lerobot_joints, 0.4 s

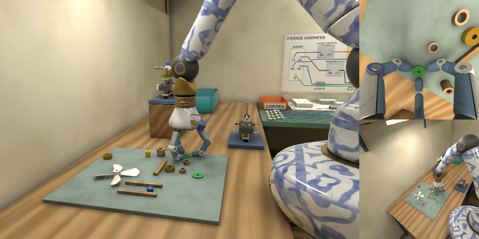R joints 23 36 12 115 -15 30 -18, 467 -97 8, 1 -1 -100, 95 30 0, 34, tips 0 -25 132, 22 12 132, -22 12 132. Torso joints 492. Base. Camera 211 558 290, 37 -90 -24, -92 -38 -1
{"j1.pos": 23.2, "j2.pos": 36.4, "j3.pos": 12.1, "j4.pos": 114.9, "j5.pos": -15.0, "j6.pos": 29.7, "j7.pos": -18.1, "grip.pos": 24, "thumb_x.pos": 0.0, "thumb_y.pos": -25.3, "thumb_z.pos": 132.2, "index_x.pos": 21.9, "index_y.pos": 12.4, "index_z.pos": 132.1, "middle_x.pos": -21.7, "middle_y.pos": 12.5, "middle_z.pos": 132.4, "t1.pos": 491.6, "forward.pos": 0.0, "left.pos": 0.0, "turn_left.pos": 0.0}

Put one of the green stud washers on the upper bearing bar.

{"j1.pos": 23.1, "j2.pos": 36.4, "j3.pos": 12.0, "j4.pos": 114.9, "j5.pos": -15.1, "j6.pos": 29.7, "j7.pos": -18.0, "grip.pos": 16, "thumb_x.pos": 0.0, "thumb_y.pos": -18.7, "thumb_z.pos": 132.2, "index_x.pos": 16.1, "index_y.pos": 9.7, "index_z.pos": 132.1, "middle_x.pos": -15.7, "middle_y.pos": 9.3, "middle_z.pos": 132.4, "t1.pos": 491.5, "forward.pos": 0.0, "left.pos": 0.1, "turn_left.pos": 0.0}
